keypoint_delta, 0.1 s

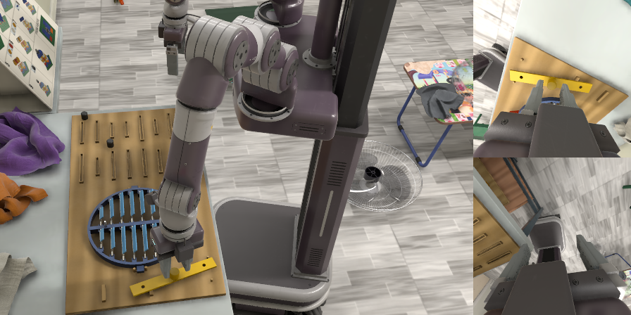R -119 983 1358, 0 100 0, 12 0 99, 94. L -74 1014 682, -5 100 -2, -89 -6 -45, 35. Base. Camera 1072, 4 71 70, 100 -5 0

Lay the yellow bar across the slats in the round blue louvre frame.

R500500500 L499516500498500504498500504 B500500500
